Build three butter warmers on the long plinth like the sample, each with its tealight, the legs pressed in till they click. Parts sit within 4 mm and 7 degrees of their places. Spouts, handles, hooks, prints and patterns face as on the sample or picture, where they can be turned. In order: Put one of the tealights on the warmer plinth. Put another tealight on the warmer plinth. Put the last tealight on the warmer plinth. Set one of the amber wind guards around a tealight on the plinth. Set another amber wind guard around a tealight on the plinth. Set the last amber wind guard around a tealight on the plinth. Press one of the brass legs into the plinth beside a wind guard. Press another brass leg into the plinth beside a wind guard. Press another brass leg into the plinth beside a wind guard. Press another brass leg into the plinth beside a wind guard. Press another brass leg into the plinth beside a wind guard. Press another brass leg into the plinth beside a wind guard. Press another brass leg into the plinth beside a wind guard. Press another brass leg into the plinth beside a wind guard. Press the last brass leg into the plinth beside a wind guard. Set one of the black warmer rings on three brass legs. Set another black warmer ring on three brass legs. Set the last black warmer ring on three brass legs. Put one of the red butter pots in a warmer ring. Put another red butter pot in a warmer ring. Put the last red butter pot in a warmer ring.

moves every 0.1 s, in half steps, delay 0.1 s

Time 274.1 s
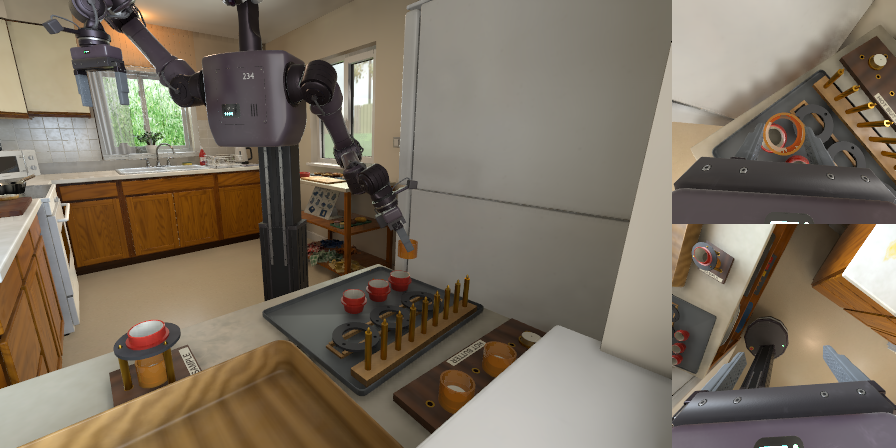C515 R357479469500600500404500527110e333404541 L555575469547588498496500400053e513515559

L566488421500516498500
L570490418498516498500
L569488416498516498500
L567488417500516500500
L569488416500516500500
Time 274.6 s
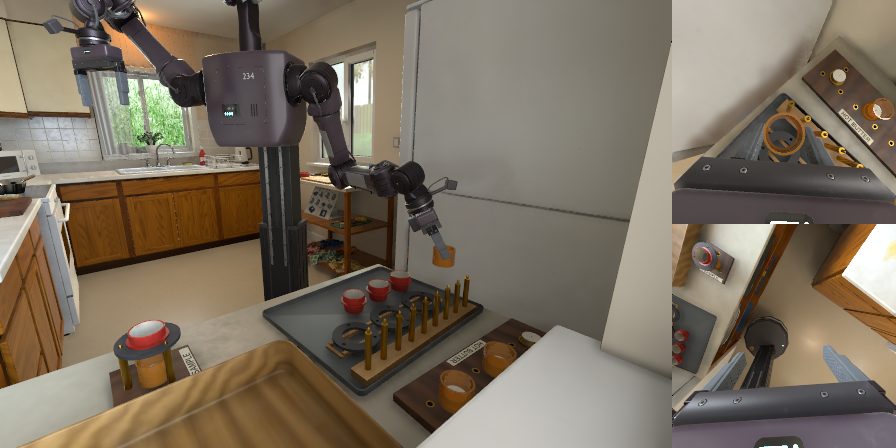C515 R357479469500600500404500527110e333404541 L575572444546588490479500402053e509531529

L567490417498516498500
L564492422498516498500
L561496426500514498500
L554502432500512498500
L551508437498510498500
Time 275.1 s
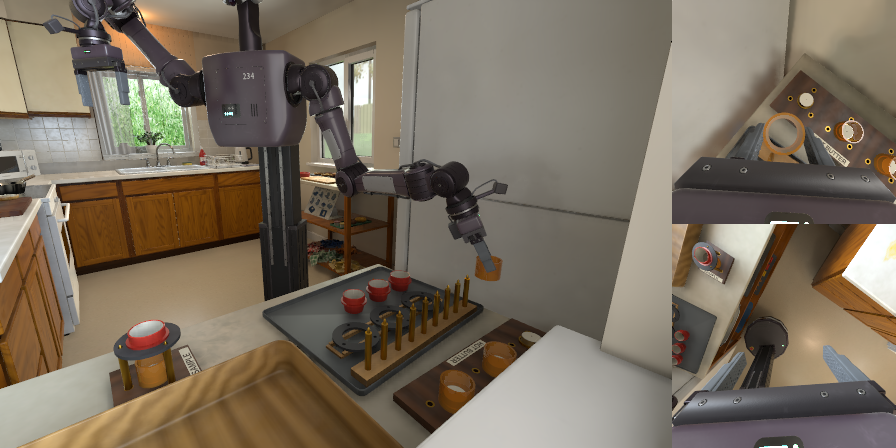C515 R358479468500600500404500527110e333404541 L593572422544588484466500406053e517531505

L545514445498508498500
L538520452500508498500
L534526459500506498500
L531534464500504498500
L524542472500504498500
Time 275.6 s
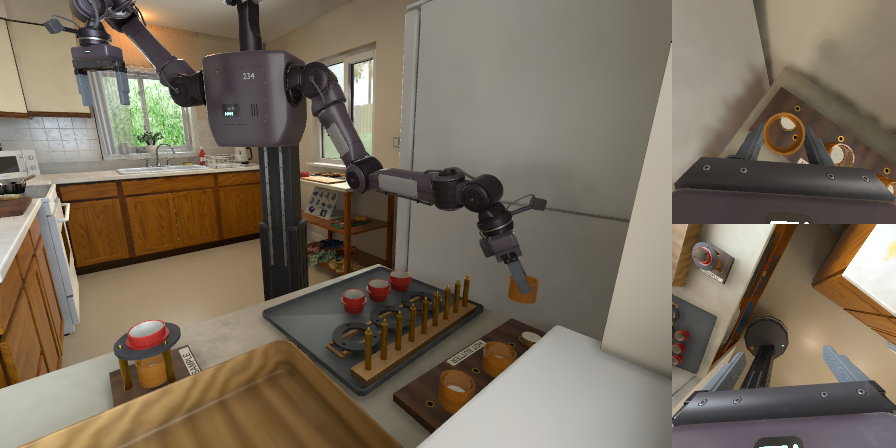C515 R358479469500600500404500527110e333404541 L603579408543588481460500408053e524525490

L518546481
L512550489
L507552494
L504540499500502500500
L500524502
